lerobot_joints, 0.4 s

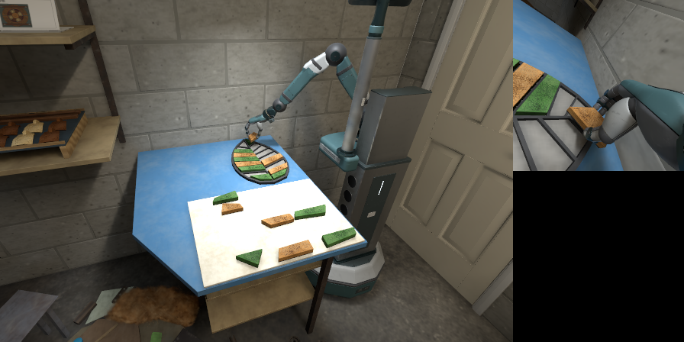R joints -55 29 114 -9 3, 379 486 75, 6 14 -99, 60 79 14, 37, tips 15 19 124, 21 72 126, 4 70 125. Torso joints 567. Base. Camera -916 915 711, 79 -28 -54, -32 -95 2
{"j1.pos": -55.1, "j2.pos": 29.3, "j3.pos": 114.4, "j4.pos": -8.9, "j5.pos": 3.0, "grip.pos": 39, "thumb_x.pos": 14.7, "thumb_y.pos": 18.7, "thumb_z.pos": 124.4, "index_x.pos": 20.9, "index_y.pos": 72.0, "index_z.pos": 125.5, "middle_x.pos": 4.0, "middle_y.pos": 70.0, "middle_z.pos": 125.2, "t1.pos": 566.8, "forward.pos": 0.0, "left.pos": 0.0, "turn_left.pos": 0.0}

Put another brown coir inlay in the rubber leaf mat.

{"j1.pos": -57.0, "j2.pos": 29.1, "j3.pos": 117.3, "j4.pos": -11.2, "j5.pos": 4.8, "grip.pos": 23, "thumb_x.pos": 16.0, "thumb_y.pos": 30.4, "thumb_z.pos": 122.6, "index_x.pos": 20.9, "index_y.pos": 65.0, "index_z.pos": 124.4, "middle_x.pos": 4.1, "middle_y.pos": 67.9, "middle_z.pos": 124.6, "t1.pos": 566.8, "forward.pos": 0.0, "left.pos": 0.0, "turn_left.pos": 0.0}
